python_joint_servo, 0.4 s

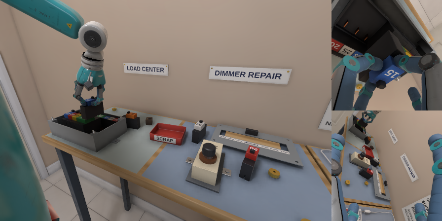R joints 19 54 -3 106 136 -70 25, 403 -236 1166, 3 100 -7, 100 -3 4, 126, tips 0 -73 123, 72 0 123, 0 72 123, -72 0 123. L joints 86 112 -113 118 -103 74 -132, 261 604 994, -13 35 -93, -92 -38 -1, 34, tips 0 21 121, 16 0 120, 0 -26 123, -55 0 122. Torso joints 519. Base. Head 48 22. Camera 138 69 1151, 62 69 -37, 74 -67 0
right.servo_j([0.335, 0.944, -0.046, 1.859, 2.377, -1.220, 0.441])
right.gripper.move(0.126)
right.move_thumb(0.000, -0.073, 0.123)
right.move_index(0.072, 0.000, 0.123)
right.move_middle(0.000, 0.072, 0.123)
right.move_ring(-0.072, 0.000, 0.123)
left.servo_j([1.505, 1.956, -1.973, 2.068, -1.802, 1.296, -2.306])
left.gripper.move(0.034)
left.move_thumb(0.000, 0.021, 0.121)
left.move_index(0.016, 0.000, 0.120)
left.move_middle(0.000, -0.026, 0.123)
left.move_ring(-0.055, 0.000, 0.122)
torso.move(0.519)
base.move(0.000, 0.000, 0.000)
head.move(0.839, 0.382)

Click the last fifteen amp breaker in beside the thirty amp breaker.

left.servo_j([1.416, 1.917, -2.026, 2.042, -1.849, 1.111, -2.250])
left.gripper.move(0.018)
left.move_thumb(0.000, -0.005, 0.104)
left.move_index(-0.009, -0.001, 0.102)
left.move_middle(0.000, 0.000, 0.110)
